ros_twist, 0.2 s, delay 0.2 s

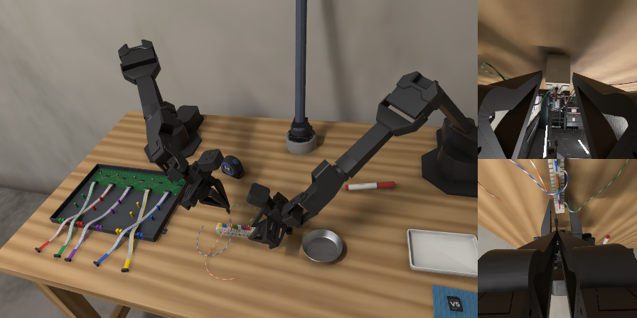R 405 -105 125, -1 63 -78, -100 -2 0, 1. L 398 -52 21, 4 -76 -65, 100 5 0, 35. Camera 956 229 795, -69 -34 -64, -31 94 -16

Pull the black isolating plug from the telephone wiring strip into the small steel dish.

right_twist: {linear: {x: 0.002, y: 0.124, z: 0.011}, angular: {x: 0.01, y: 0.06, z: -0.05}}
right_gripper: {position: 0.000}
left_twist: {linear: {x: -0.011, y: 0.129, z: 0.084}, angular: {x: 0.06, y: 0.05, z: 0.02}}
left_gripper: {position: 0.035}
